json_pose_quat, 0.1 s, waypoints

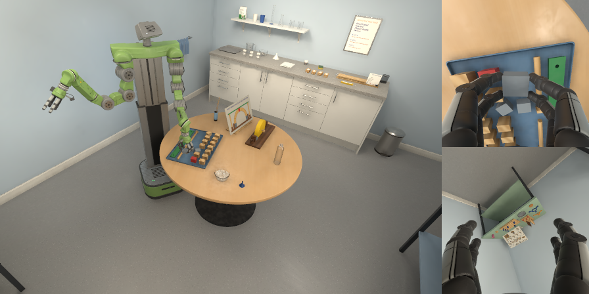R 266 -712 510, 24 -66 -71, 94 -3 35, 126, tips 18 -74 147, 18 74 147, -18 74 147, -18 -74 147. L 508 121 106, 1 0 -100, -79 -61 -1, 41, tips 18 29 146, 18 -28 146, -18 -28 146, -18 29 146. Base. Camera 1994 -326 1332, -71 36 -61, 42 91 6
{"right": {"position": [0.266, -0.712, 0.510], "rotation": [0.358, 0.704, 0.599, -0.132], "gripper": 0.126, "thumb": [0.018, -0.074, 0.147], "index": [0.018, 0.074, 0.147], "middle": [-0.018, 0.074, 0.147], "ring": [-0.018, -0.074, 0.147]}, "left": {"position": [0.508, 0.121, 0.106], "rotation": [0.001, -0.897, 0.441, -0.004], "gripper": 0.041, "thumb": [0.018, 0.029, 0.146], "index": [0.018, -0.028, 0.146], "middle": [-0.018, -0.028, 0.146], "ring": [-0.018, 0.029, 0.146]}, "base": [0.000, 0.000, 0.000]}

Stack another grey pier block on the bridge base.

{"right": {"position": [0.268, -0.712, 0.509], "rotation": [0.359, 0.700, 0.603, -0.133]}, "left": {"position": [0.518, 0.137, 0.146], "rotation": [0.000, -0.820, 0.573, -0.001], "gripper": 0.025, "thumb": [0.018, 0.025, 0.145], "index": [0.018, -0.023, 0.146], "middle": [-0.018, -0.023, 0.145], "ring": [-0.018, 0.024, 0.145]}}
